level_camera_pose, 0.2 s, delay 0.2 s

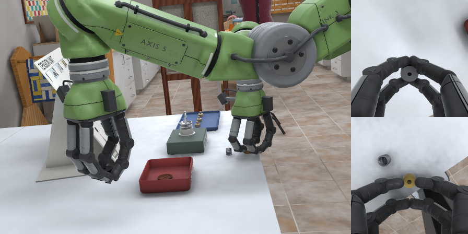R 148 348 1015, 0 100 0, 67 0 74, 14, tips 18 -15 131, 18 15 130, -18 6 130, -18 -6 130. L -139 245 690, 0 100 0, 71 0 71, 0, tips 19 6 146, 18 -7 146, -18 -6 146, -18 6 146. Base. Camera 1262, -2 24 97, 99 10 0
R537587504500600500567500574014t500500500i500500500m500500500r500500500 L465561422500600500571500571000t500500500i500500500m500500500r500500500 B500500500

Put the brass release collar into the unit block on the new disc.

R537586504500600500567500574000t501504498i500494497m500493497r500507497 Lt500492496i500512495m500512495r500488494
